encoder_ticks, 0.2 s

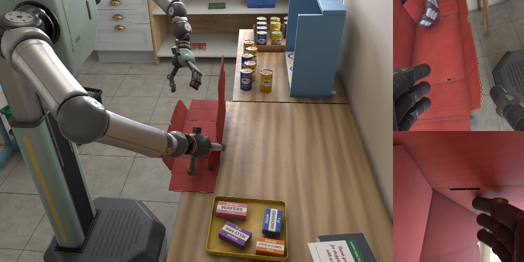R joints 75 48 -125 102 7 -2 -35, 534 -73 838, 39 72 -57, -92 35 -19, 49, tips 0 -37 145, 23 25 144, 0 30 146, -23 30 146. L joints 67 79 -95 122 -34 15 114, 401 190 922, 10 -73 -68, -95 14 -29, 71, tips 0 47 145, 23 -41 147, 0 -42 147, -23 -41 147. Torso joints 776. Base. Camera 647 -1095 1642, -13 80 -58, 99 12 -5
2898,2594,631,3212,2132,2027,1647,49,0,-37,145,23,25,144,0,30,146,-23,30,146,2811,2945,969,3438,1656,2217,3341,71,0,47,145,23,-41,147,0,-42,147,-23,-41,147,776,0,0,2048

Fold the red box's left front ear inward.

2886,2590,626,3200,2139,2019,1637,47,0,-35,144,23,30,146,0,30,146,-23,30,146,2713,2941,940,3346,1801,2361,3382,67,0,45,145,23,-40,147,0,-40,147,-23,-40,147,776,0,0,2048
